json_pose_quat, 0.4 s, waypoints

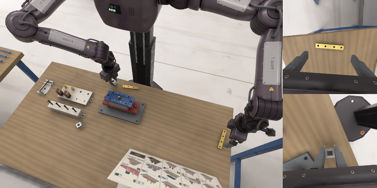R 245 -67 44, 0 0 -100, -93 36 0, 23. L 389 590 97, 0 0 -100, 98 -18 0, 108. Base. Camera 709 287 857, -46 -18 -87, -31 95 -3
{"right": {"position": [0.245, -0.067, 0.044], "rotation": [0.001, 0.566, -0.824, 0.000], "gripper": 0.023}, "left": {"position": [0.389, 0.590, 0.097], "rotation": [0.001, -0.769, -0.639, -0.002], "gripper": 0.108}, "base": [0.000, 0.000, 0.000]}

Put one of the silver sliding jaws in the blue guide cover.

{"right": {"position": [0.289, -0.043, 0.137], "rotation": [0.000, 0.617, -0.787, 0.001], "gripper": 0.000}, "left": {"position": [0.388, 0.590, 0.097]}}
